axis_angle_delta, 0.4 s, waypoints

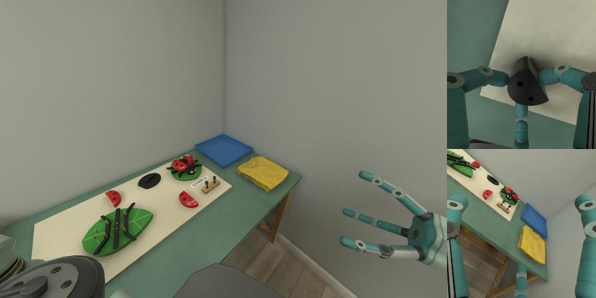R 426 -119 292, 23 97 -12, 96 -20 18, 142, tips 0 -82 147, 71 41 147, -71 41 147. L -6 523 29, -1 1 -100, 80 60 0, 40, tips 0 31 133, 23 -13 133, -23 -13 133. Base. Camera 101 42 585, 75 40 -53, 47 -88 0

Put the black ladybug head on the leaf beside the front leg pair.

right position: 0.0 0.0 0.0
left position: 0.0 0.0 0.0; gripper: 2.4; thumb: 0.0 -0.3 -0.1; index: -0.6 0.3 -0.3; middle: 0.6 0.4 -0.3
base: 0.0 0.0 0.0
